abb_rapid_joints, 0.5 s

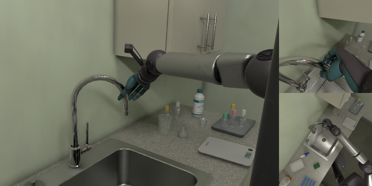R joints -66 82 65 29 -76 34 69, 172 851 1189, -44 45 -78, 72 69 0, 32, tips 15 24 125, 21 70 126, 4 71 125, -13 71 122, -28 72 109. Torso joints 909. Camera -319 47 1477, 55 78 -28, 82 -57 4
MoveAbsJ [-66.3,82.2,64.7,28.5,-75.7,34.4,68.5], vmax, fine, tool0;
g_MoveTo 32.0;
Set_thumb [15.1,23.5,124.5];
Set_index [21.2,70.2,125.6];
Set_middle [3.7,70.9,125.4];
Set_ring [-13.0,71.0,121.5];
Set_little [-27.9,72.4,109.2];
Set_torso [909.4];

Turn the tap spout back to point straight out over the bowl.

MoveAbsJ [-63.7,74.0,55.4,46.3,-87.9,36.4,96.1], vmax, fine, tool0;
g_MoveTo 32.4;
Set_thumb [15.1,23.1,124.5];
Set_index [21.2,70.0,125.5];
Set_middle [3.6,70.8,125.4];
Set_little [-27.8,72.6,109.2];
